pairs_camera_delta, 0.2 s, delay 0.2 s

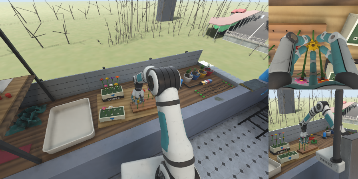R 33 107 947, 0 74 67, -79 -40 45, 35, tips 0 -25 147, 26 -9 146, 15 21 147, -15 21 147, -25 -8 147. Base. Camera 865, 0 -74 -67

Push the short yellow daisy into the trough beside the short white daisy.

position x=+1 y=-9 z=-8 grip=-1 thumb thumb_x=+0 thumb_y=-1 thumb_z=+0 index index_x=-4 index_y=+2 index_z=+0 middle middle_x=+0 middle_y=-1 middle_z=+0 ring ring_x=+1 ring_y=-1 ring_z=-1 little little_x=+0 little_y=+0 little_z=-1
